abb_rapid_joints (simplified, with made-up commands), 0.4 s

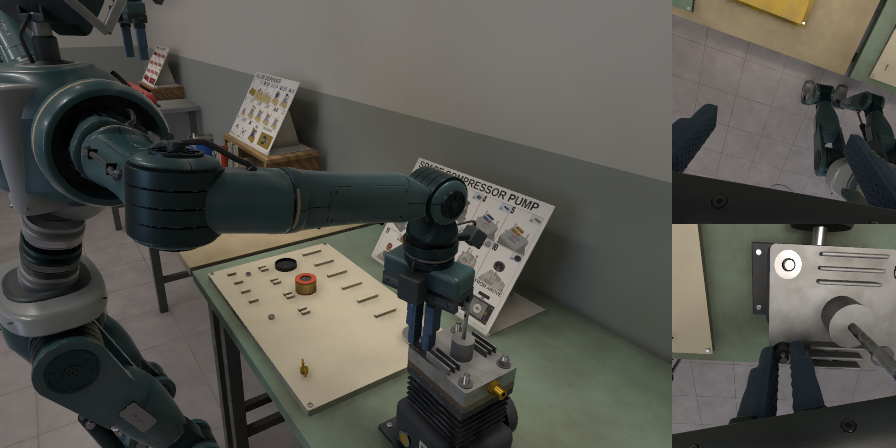R joints 58 97 -67 89 -86 81 162, 329 -598 196, 0 0 -100, 18 -98 0, 12. L joints 20 136 2 104 140 -100 12, 283 395 512, 0 0 -100, 0 -100 0, 110. Torso joints 430. Base. Camera -95 -960 605, 55 73 -40, 80 -60 0
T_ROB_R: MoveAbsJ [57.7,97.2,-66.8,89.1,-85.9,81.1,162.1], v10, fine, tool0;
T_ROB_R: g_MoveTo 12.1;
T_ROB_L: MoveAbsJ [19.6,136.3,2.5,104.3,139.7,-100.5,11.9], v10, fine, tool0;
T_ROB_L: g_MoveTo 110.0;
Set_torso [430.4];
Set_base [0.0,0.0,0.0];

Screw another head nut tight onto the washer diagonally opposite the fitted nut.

T_ROB_R: MoveAbsJ [57.6,97.3,-66.5,89.2,-85.9,81.4,165.5], v10, fine, tool0;
T_ROB_R: g_MoveTo 0.1;
T_ROB_L: MoveAbsJ [19.7,136.2,2.4,104.3,139.6,-100.4,11.8], v10, fine, tool0;
Set_base [-0.1,-0.2,0.0];
